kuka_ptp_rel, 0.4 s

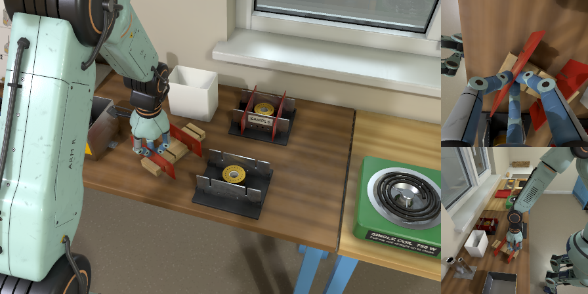R joints -30 28 114 8 28 22, 370 265 887, -1 14 -99, 100 3 -1, 4, tips 0 -11 147, 7 5 148, -9 6 147. Torso joints 277. Base. Camera -11 -336 1624, 50 47 -73, 67 -74 -2

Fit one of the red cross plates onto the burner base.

PTP_REL {A1 0.01, A2 0.10, A3 -0.01, A4 0.02, A5 -0.09, A6 -0.04}
GRIP(17.1)
SET_thumb({thumb_x 0.0, thumb_y 22.9, thumb_z -12.5})
SET_index({index_x -22.8, index_y -12.5, index_z -21.7})
SET_middle({middle_x 26.2, middle_y -15.3, middle_z -20.2})
